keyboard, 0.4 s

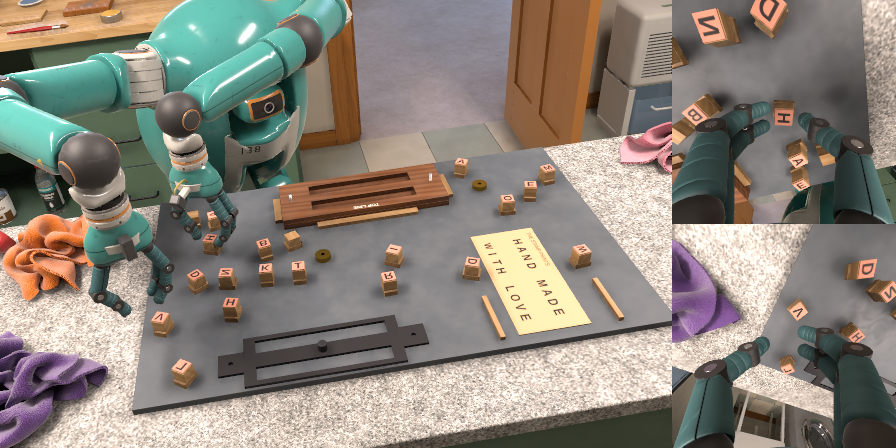R -343 634 706, 0 100 0, 79 0 61, 31, tips 0 -25 146, 12 23 147, -12 23 147. L -287 691 929, 0 100 -1, -96 0 27, 31, tips 0 24 146, 12 -23 147, -12 -23 147. Base. Camera 1605, -5 60 80, 100 9 0

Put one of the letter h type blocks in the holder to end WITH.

L> f6 x6 thumb 0 -5 0 index 0 6 0 middle 0 6 0
